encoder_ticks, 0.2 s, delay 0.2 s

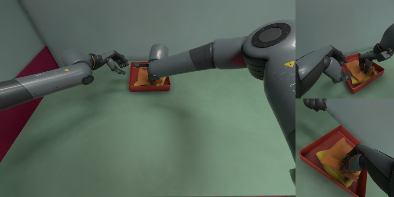R joints 99 31 -116 77 79 -40 75, 700 -22 35, -11 -1 -99, 99 8 -11, 0, tips 16 39 125, 24 55 126, 6 55 127, -13 47 121. L joints 57 69 -66 104 65 -18 61, 674 114 138, 10 -64 -76, -96 12 -23, 33, tips 17 -22 123, 26 -71 125, 6 -71 125, -15 -71 121. Torso joints 584. Base. Head 0 49. Camera 128 0 536, 66 0 -75, 0 -100 0
3176,2402,732,2929,2942,1589,2897,0,16,39,125,24,55,126,6,55,127,-13,47,121,2695,2829,1298,3231,2791,1844,2746,33,17,-22,123,26,-71,125,6,-71,125,-15,-71,121,584,0,0,2048,2047,2602

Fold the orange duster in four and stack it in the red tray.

3177,2405,731,2936,2937,1589,2903,0,18,63,117,23,42,121,6,44,122,-13,47,121,2695,2829,1298,3231,2791,1844,2746,32,17,-22,123,26,-71,125,6,-72,125,-15,-71,121,584,0,0,2048,2047,2602
